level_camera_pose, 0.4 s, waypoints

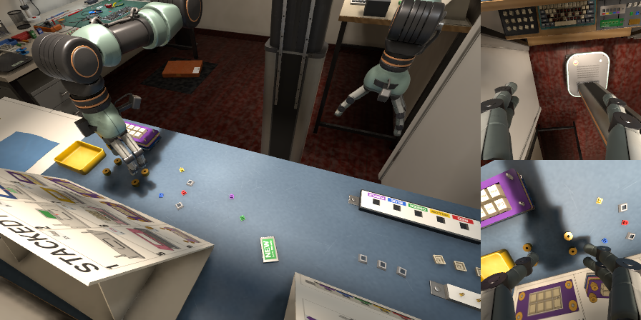R -278 402 373, 0 100 0, 78 0 -63, 69, tips 0 -43 146, 12 42 147, -12 42 146. L 322 409 500, 0 100 1, -87 -1 49, 126, tips 0 75 145, 12 -74 147, -12 -74 147. Base. Camera 471, -2 75 67, 100 3 0
R431601343500600500578500437069t500500500i500500500m500500500 L581602375500600501413499549126t500500500i500500500m500500500 B500500500

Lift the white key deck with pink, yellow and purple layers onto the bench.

R424601363500600499516499401069t500499500 L580602375500600501413499549126
